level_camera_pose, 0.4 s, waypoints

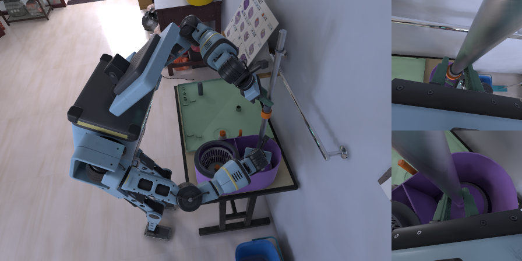R 221 1052 712, 20 71 68, 96 0 -29, 24. L 224 718 719, 70 71 -1, -1 0 -100, 32. Base. Camera 1959, -6 77 63, 100 7 0
R555763428520571568596500471024 L556680430570571499499500400032 B500500500

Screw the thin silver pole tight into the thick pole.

R555763428521571567596500471001 L556680430556572541559500419032
